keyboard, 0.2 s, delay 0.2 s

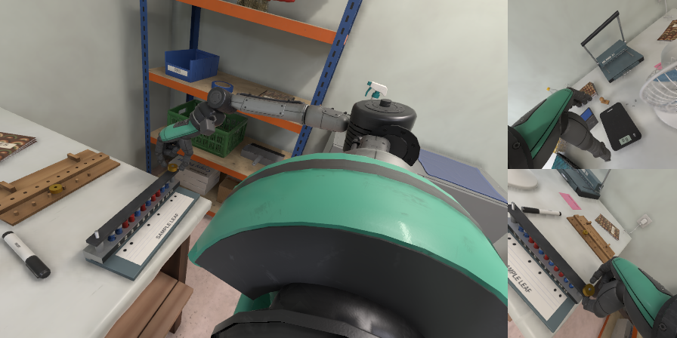R -135 383 526, -1 100 0, -100 -1 0, 18, tips 15 24 124, 15 70 125, 7 44 74, -10 40 66, -21 39 60. L -470 91 -188, 0 100 0, 95 0 -32, 96, tips 15 12 123, 21 -106 124, 4 -106 125, -13 -107 122, -28 -104 102. Base. Head -72 30. Camera 1223, 12 55 83, 98 -22 0

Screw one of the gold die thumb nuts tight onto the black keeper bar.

R> q8 x1
